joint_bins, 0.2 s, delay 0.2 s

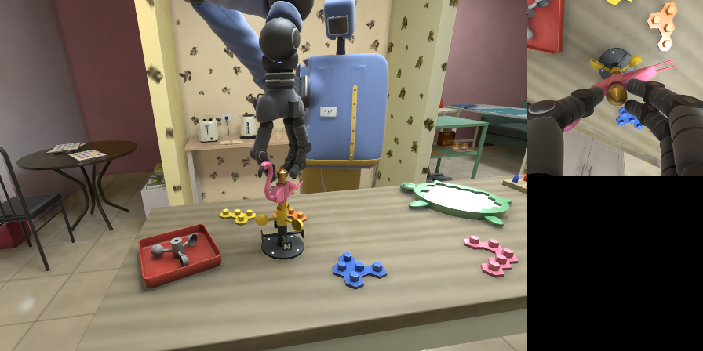R joints 136 28 -133 102 -64 34 23, 775 -204 203, 0 0 -100, -70 72 0, 28, tips 0 -26 177, 15 24 178, -15 24 178. Torso joints 787. Camera 1355 -154 403, -93 -14 -34, -14 99 -4

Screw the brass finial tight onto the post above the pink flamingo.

132 124 120 128 138 132 53 47 128 128 128 128 128 128 128 128 128 129
